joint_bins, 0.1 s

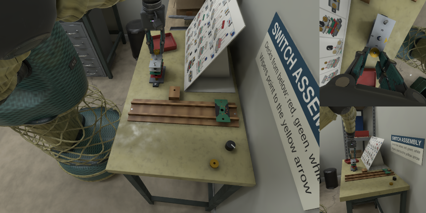R joints 127 23 69 118 -62 -71 -6, 551 58 106, 0 -1 -100, -100 0 0, 29. Torso joints 426. Camera 643 -550 521, -11 59 -80, 99 7 -8

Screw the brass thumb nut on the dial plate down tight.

128 128 128 129 127 128 122 67 128
